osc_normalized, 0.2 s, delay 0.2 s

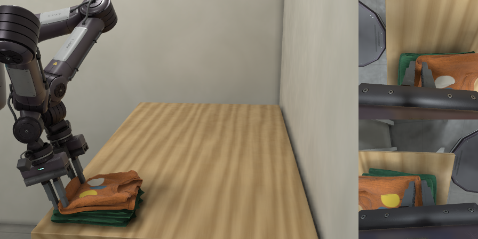R 340 -81 855, 30 2 -95, -95 -9 -31, 12. L 336 66 856, 30 2 -95, 95 5 30, 11. Base. Camera 793 -1164 1393, -13 95 -27, 99 13 -1

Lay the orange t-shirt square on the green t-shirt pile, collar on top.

[-0.022, -0.002, 0.006, -0.002, 0.108, 0.000, 0.36, -0.022, -0.001, 0.010, -0.016, 0.097, 0.001, 0.19, 0.000, 0.000, 0.000]
